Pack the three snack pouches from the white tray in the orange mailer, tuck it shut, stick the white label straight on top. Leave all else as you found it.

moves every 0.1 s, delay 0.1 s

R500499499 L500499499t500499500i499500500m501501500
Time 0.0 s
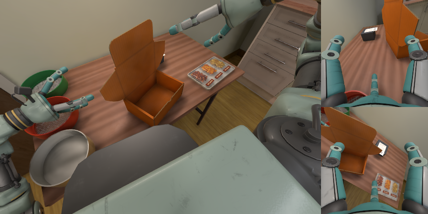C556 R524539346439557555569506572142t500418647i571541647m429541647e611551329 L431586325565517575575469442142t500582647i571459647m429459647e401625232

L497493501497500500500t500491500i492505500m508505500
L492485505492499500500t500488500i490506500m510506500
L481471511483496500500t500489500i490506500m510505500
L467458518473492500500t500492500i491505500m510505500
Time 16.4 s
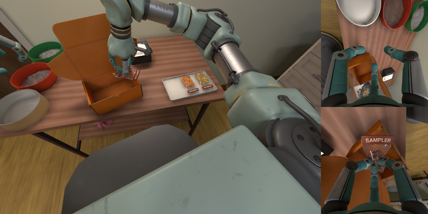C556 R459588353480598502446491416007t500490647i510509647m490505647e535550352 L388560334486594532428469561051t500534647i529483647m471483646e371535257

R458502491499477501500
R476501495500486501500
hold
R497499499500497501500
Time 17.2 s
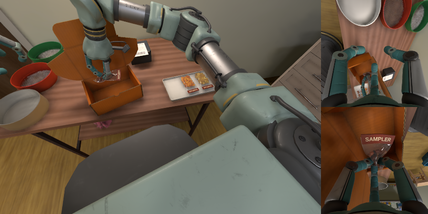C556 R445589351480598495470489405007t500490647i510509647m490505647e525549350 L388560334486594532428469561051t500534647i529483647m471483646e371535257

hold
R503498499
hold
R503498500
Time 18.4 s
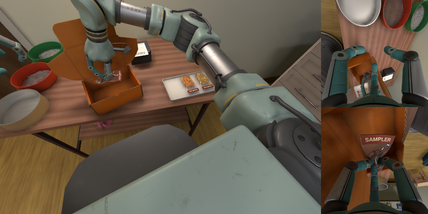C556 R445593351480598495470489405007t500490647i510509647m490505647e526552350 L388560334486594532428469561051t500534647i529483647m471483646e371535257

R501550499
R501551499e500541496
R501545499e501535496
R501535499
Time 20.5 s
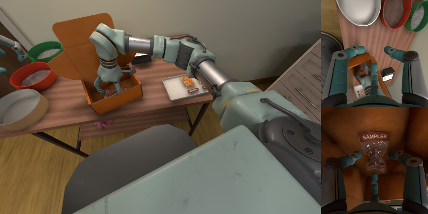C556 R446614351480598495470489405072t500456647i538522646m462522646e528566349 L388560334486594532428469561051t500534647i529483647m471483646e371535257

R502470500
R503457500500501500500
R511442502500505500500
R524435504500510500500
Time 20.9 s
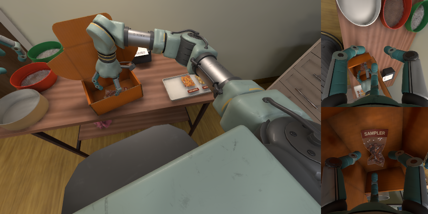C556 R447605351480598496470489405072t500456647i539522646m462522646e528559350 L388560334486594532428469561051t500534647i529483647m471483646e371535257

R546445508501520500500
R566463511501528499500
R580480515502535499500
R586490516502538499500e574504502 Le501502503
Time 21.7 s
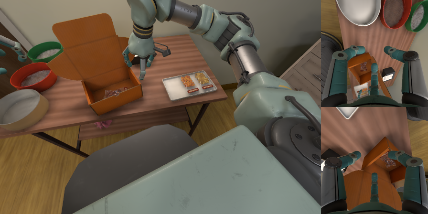C556 R488589360482598511419491442072t500456647i539522646m462522646e568555351 L388560334486594532428469561051t500534647i529483647m471483646e371535257

R585521515503539503500
R584524515503539504500
R582527515503538505500
R577526514503537505500
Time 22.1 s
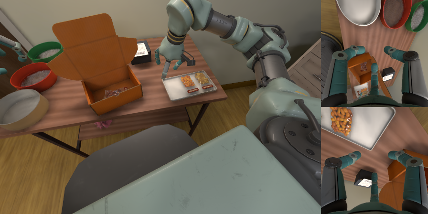C556 R514595365485597521403489481072t500456647i539522646m462522646e592561341 L388560334486594532428469561051t500534647i529483647m471483646e371535257

R564522511503530504500
R548516508502523502500
R529509504502513501500
R514504502
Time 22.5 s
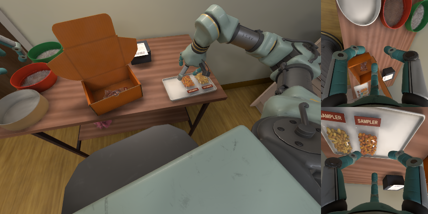C556 R534603369488595528402485512072t500456647i539522646m462522646e606563331 L388560334486594532428469561051t500534647i529483647m471483646e371535257

hold
R501499499500501500500
hold
hold
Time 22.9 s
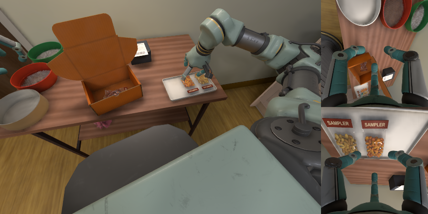C556 R536603370489595529402484516072t500456647i539522646m462522646e608563330 L388560334486594532428469561051t500534647i529483647m471483646e371535257

R500505501t500504500i497498500m503498500
R499512503500501500500t500505500i496498500m504497500
R499522504t500505499
R499528504t500505500i496498500m504498500
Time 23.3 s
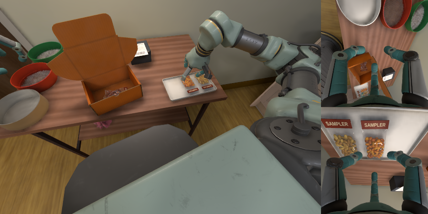C556 R536607371489595529403484516064t500461647i536520646m465520646e607564330 L388560334486594532428469561051t500534647i529483647m471483646e371535257

R499528503500501500500t500505500i496498500m504498500
R500524501t500504500i496498500m504498500
R500516500t500505500i496498500m504498500
R500509499t500505500i496498500m504498500
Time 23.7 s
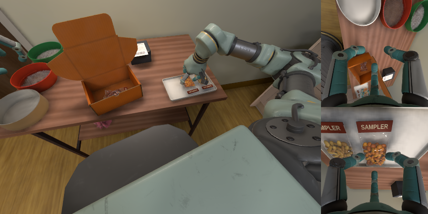C556 R536615372490595529403484517054t500466646i531518646m469518646e607568329 L388560334486594532428469561051t500534647i529483647m471483646e371535257

R500504498t500505500i496498500m504498500
R500502498t500505500i497498500m504498500
R500501497t500505500i497497500m504498500
Rt500505500i497497500m504498500
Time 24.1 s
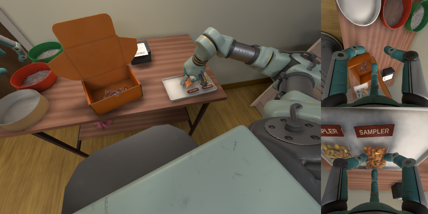C556 R536616372490595529403484517044t500472647i528517646m474515646e608569329 L388560334486594532428469561051t500534647i529483647m471483646e371535257

R500500497t500505500i497497500m504498500
R501501497t500505500i497497500m504497500
R501501497t500505500i497498501m504497500
R501501497t500505500i497498501m504497500
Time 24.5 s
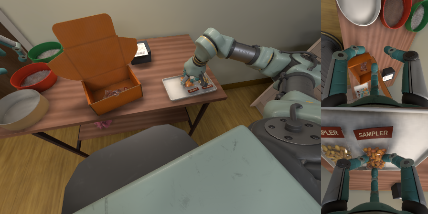C556 R536616371490595529403484517035t500477647i524515646m478513647e608568329 L388560334486594532428469561051t500534647i529483647m471483646e371535257

R501501497t500506500i497497501m505497500
R501501497t500506500i496496500m505497500
R501501496t500506499i495496499m505497499
R501502496t500507499i495495499m506497499
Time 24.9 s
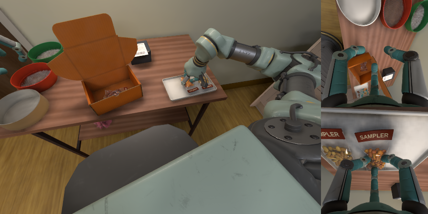C556 R537616370490595529403484517027t500482647i521514647m481511647e608568329 L388560334486594532428469561051t500534647i529483647m471483646e371536257

Rt500507499m506497499
R501501497t500506499i496495499m506497499
Rt500506499i496495500m506496499
Rt500506499m506496499
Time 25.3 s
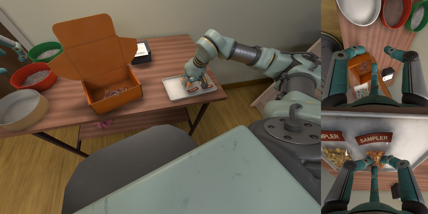C556 R537617370489595529403484517018t500487647i517512647m484509648e609568328 L388560334486594532428469561051t500534647i529483647m471483646e371535257

Rt500504499i497495500m507496499
Rt500501499i500497499m507496498
Rm508496498
Rt500503499i498496499m505497498
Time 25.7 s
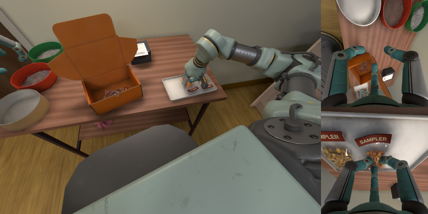C556 R537617370489595529403484517015t500488647i516512647m487507648e609568328 L388560334486594532428469561051t500534647i529483647m471483646e371535257

Rt500507497i494494497m508495495
R501498498t500508496i492493496m510494494
R501491498t500507497m509495495
R500478499
R497461499500498499500
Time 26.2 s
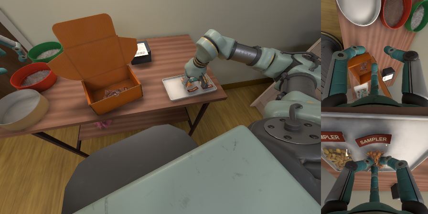C556 R537616369490595529403484517010t500490646i514510646m490506647e609568328 L388560334486594532428469561051t500534647i529483647m471483646e371535257

R486451496500493499500
R466450492499484498500
R446455488498475498500
R432462486497469497500
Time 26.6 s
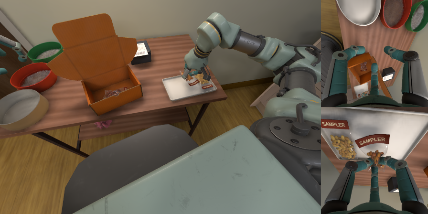C556 R531602368488595527401485508009t500490647i514509645m491506647e601563335 L388560334486594532428468561051t500534647i529483647m471483646e371535257

R426467484497466497500
R424470484497464497500
R423473483498463498500
R422477483498463498500
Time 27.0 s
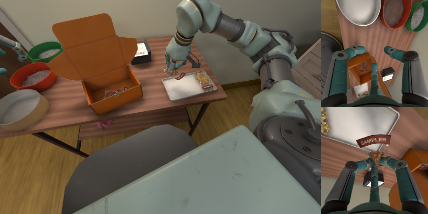C556 R508592364483597519405488472009t500490647i513509645m491506647e581558347 L388560334486594532428469561051t500534647i529483647m471483646e371535257

R421483483499463499500
R420488483499464500500
R419494483499464502500
R419499483500464503500
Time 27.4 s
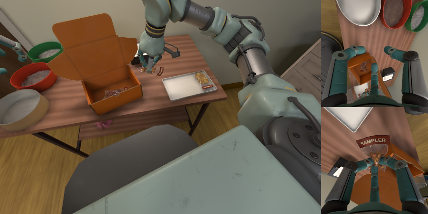C556 R483587359479597509423489437009t500490647i513509645m491506647e559554353 L388560334486594532428469561051t500534647i529483647m471483646e371535257

R420502483500464503500
R423503483500465503500
R431503485500469503500
R446502488500475503500
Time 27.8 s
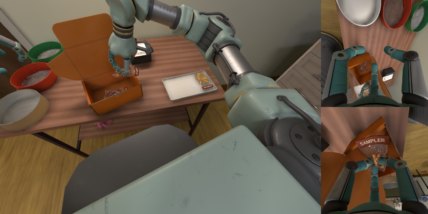C556 R458588353475597499453487413009t500490647i513509645m491506647e537553352 L388560334486594532428469561051t500534647i529483647m471483646e371535257

R464502491501483503500
R481500495501491502500
hold
hold
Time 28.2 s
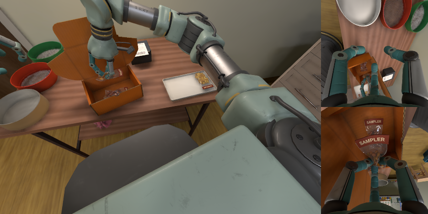C556 R446589351473596494470486406009t500490647i513509645m491506647e529552351 L388560334486594532428469561051t500534647i529483647m471483646e371535257

hold
hold
R501508499
R501519499
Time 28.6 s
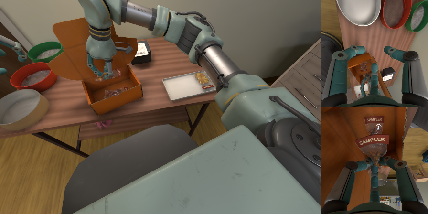C556 R445589351473596494471486405008t500490647i513509645m491506647e529553351 L388560334486594532428469561051t500534647i529483647m471483646e371535257

R502536499
R502548500
R502550500
R501544499
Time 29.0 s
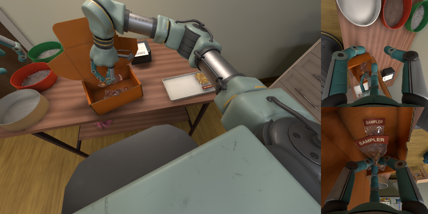C556 R446600351473596494471486405008t500490647i513509645m491506647e530562351 L388560334486594532428469561051t500534647i529483647m471483646e371535257

R501533499
R501523499
R501513499
hold
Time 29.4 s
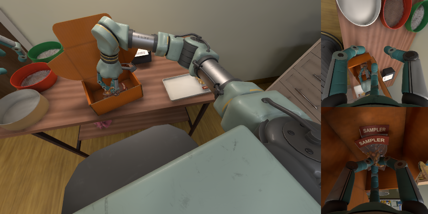C556 R445611351473596494471486405008t500490647i513509645m491506647e531568350 L388560334486594532428469561051t500534647i529483647m471483646e371535257

hold
hold
hold
Ri496496498
R502498500t500497500i502499500m499500499
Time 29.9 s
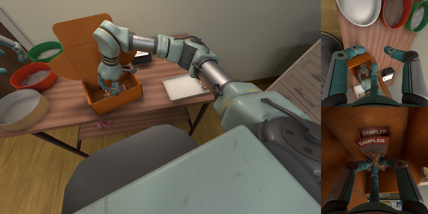C556 R445612351473596494471486405008t500490647i513509645m491506646e531568350 L388560334486594532428469561051t500534647i529483647m471483646e371535257

Rt500480501i514506502m484509501
R503497500t500471500i523512501m473515500
R503496500t500475500i521512501m475514501
R503495500t500483499i514508500m483509500
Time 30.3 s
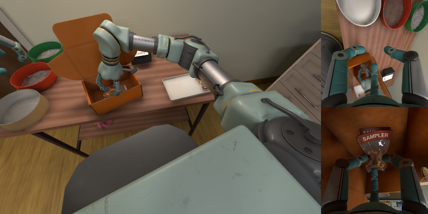C556 R446612351473596494471486405056t500464647i532518647m469518647e531568350 L388560334486594532428469561051t500534647i529483647m471483646e371535257

R503494500
R503492499
R503489499t500499500
R503483499
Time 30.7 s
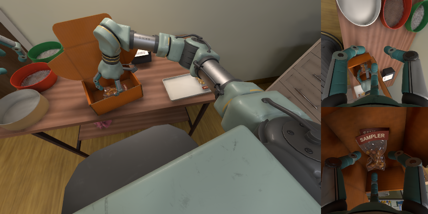C556 R446610351473596494471486405072t500456647i538522647m462522647e531567350 L388560334486594532428469561051t500534647i529483647m471483646e371535257

R502471500
R505458500500501500500
R519448504500507499500
R538447507500514499500
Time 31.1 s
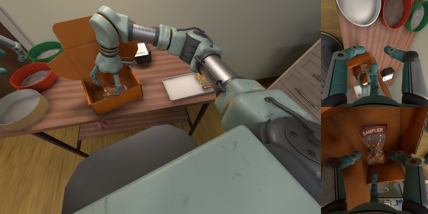C556 R448599351473596495469486406072t500456647i538522647m462522647e532559351 L388560334486594532428469561051t500534647i529483647m471483646e371535257

R559459512500522498500e547482507
R575474515500528498500
R584486517500531497500
R587492518500533497500
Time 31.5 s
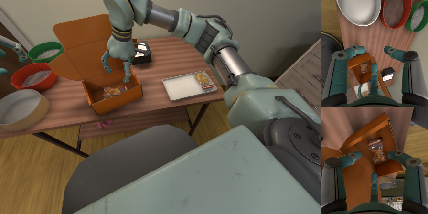C556 R468589356475597502445487418072t500456647i538522647m462522647e550555353 L388561334486594532428469561051t500534647i529483647m471483646e371536257

R588495517500533498500
R588499517500534498500
R587503517500534499500
R587508517501533499500
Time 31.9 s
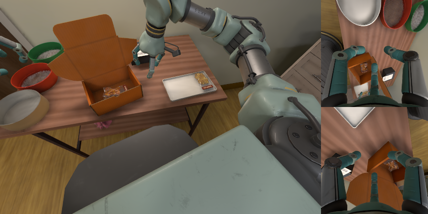C556 R496589362479597511419488443072t500456647i538522647m462522647e574556349 L388561334486594532428469561051t500534647i529483647m471483646e371536257

R586514518501533501500
R585518517502533501500
R585522517502534502500
R584523517503534502500
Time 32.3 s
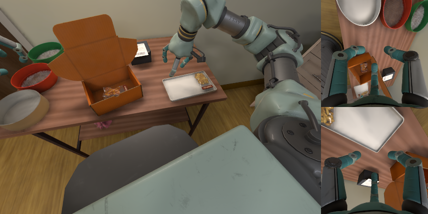C556 R522594368483597519404488476072t500456647i538522647m462522647e597559339 L388561334486594532428469561051t500534647i529483647m471483646e371536257

R582523516503533502500
R578522515503531502500
R565518512503526502500
R549513509502519501500
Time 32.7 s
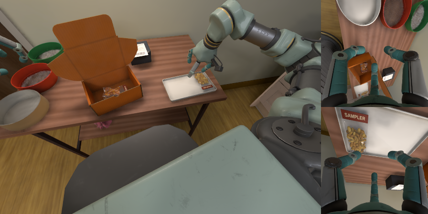C556 R547602374488596527402485509072t500456647i538522647m462522647e615559324 L388561334486594532428469561051t500534647i529483647m471483646e371536257

R529507505502511501500
R514503502501506500500
hold
hold
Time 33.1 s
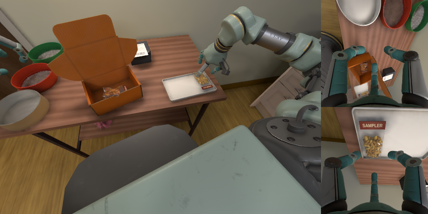C556 R555604375490595530403484519072t500456647i538522647m462522647e619558320 L388561334486594532428469561051t500534647i529483647m471483646e371536257

hold
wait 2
R498498499
R497498498
hold
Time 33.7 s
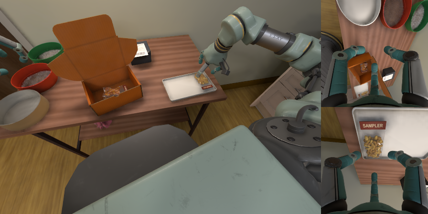C556 R555604375491595530403484519072t500456647i538522647m462522647e619558320 L388561334486594532428469561051t500534647i529483647m471483646e371536257

hold
hold
hold
R499505501500499500500t500505500i496497500m505498500
R499512503
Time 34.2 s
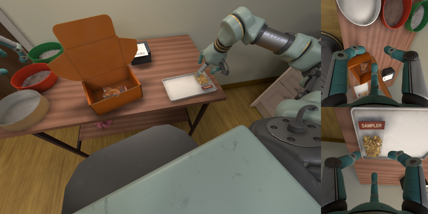C556 R554604375491595530403484519070t500457647i537522647m462521647e618558320 L388561334486594532428469561051t500534647i529483647m471483646e371536257

R498522504t500505500i496497500m505497500
R498528504t500505500i495498500m505497500
R499529503t500505500i495498500m505497500
R499525502t500505500i495498500m505497500
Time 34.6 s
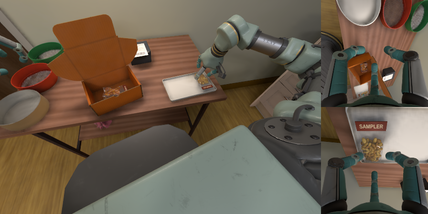C556 R554612377490595529403484518056t500464647i531518647m469518647e618561320 L388561334486594532428469561051t500534647i529483647m471483646e371536257

R500516500t500505500i495497500m505497500
R499509499t500505500i496497500m505497500
R500504498t500505500i496497500m505497500
Rt500505500i495497500m505497500
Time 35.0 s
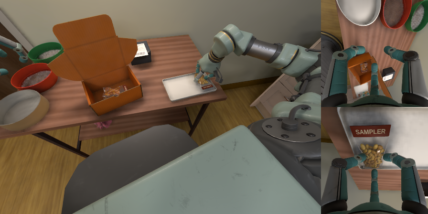C556 R554617377490595529403484519044t500470647i526515647m475515647e618562320 L388561334486594532428469561051t500534647i529483647m471483646e371536257

R500500497t500505500m505497500
R500500497t500505500i495497500m505497500
R500500496t500505500i495497500m506497500
Rt500505500i495497500m506497500
